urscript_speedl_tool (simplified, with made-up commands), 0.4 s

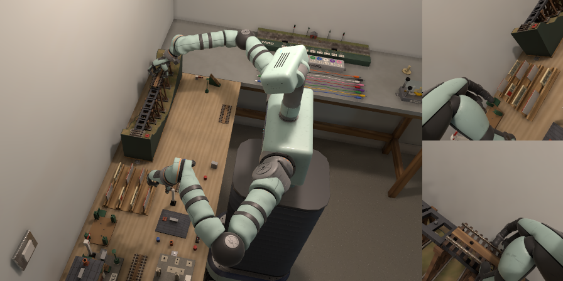R -169 1218 1400, -5 97 -24, -99 -1 17, 19, tips 14 17 91, 14 60 92, 6 37 53. L -109 1162 752, 0 100 0, 91 0 -42, 39, tips 13 -4 104, 13 -74 105, 5 -36 62. Base. Camera 1394, 5 76 64, 100 -7 0

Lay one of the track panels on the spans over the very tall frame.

right: speedl(in_tool([-0.008, 0.001, 0.024, 0.00, 0.00, 0.00]), a=5)
right: rq_move(241)
right: set_thumb([0.000, 0.000, 0.000])
right: set_index([0.000, 0.000, 0.000])
right: set_middle([0.000, 0.000, 0.000])
left: speedl(in_tool([0.000, 0.000, 0.000, 0.00, 0.00, 0.00]), a=5)
left: rq_move(132)
left: set_thumb([0.000, 0.000, 0.000])
left: set_index([0.000, 0.000, 0.000])
left: set_middle([0.000, 0.000, 0.000])
set_base([0.000, 0.000, 0.000])
